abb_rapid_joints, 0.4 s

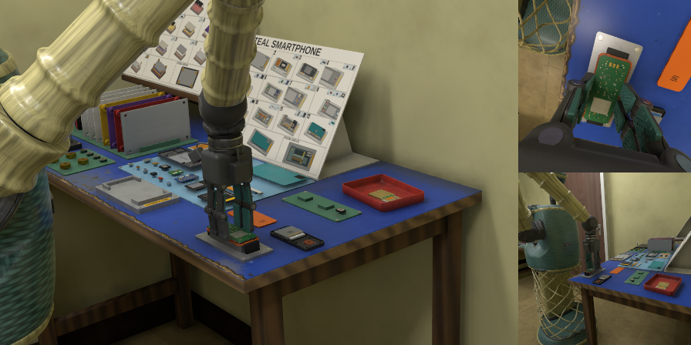R joints 137 18 43 130 116 45 -24, 517 -22 43, 0 0 -100, 96 27 0, 41. Torso joints 510. Base. Camera 61 -1441 645, 32 89 -32, 93 -36 -6
MoveAbsJ [136.9,18.1,42.6,129.9,116.1,44.7,-24.3], vmax, fine, tool0;
g_MoveTo 41.3;
Set_torso [510.5];
Set_base [0.0,0.0,0.0];

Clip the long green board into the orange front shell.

MoveAbsJ [137.2,18.4,43.0,129.9,116.7,45.3,-24.6], vmax, fine, tool0;
g_MoveTo 56.3;
